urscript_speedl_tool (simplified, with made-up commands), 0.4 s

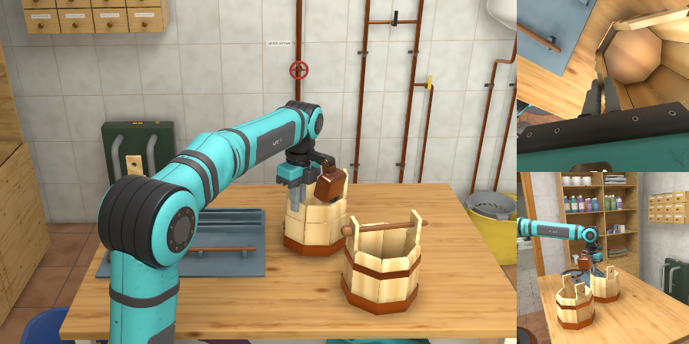R 84 693 1163, -3 100 -2, 70 3 71, 8. Camera 829, -1 46 89, 100 2 0

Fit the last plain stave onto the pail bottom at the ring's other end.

speedl(in_tool([-0.001, -0.008, 0.029, -0.09, 0.00, -0.01]), a=5)
rq_move(175)
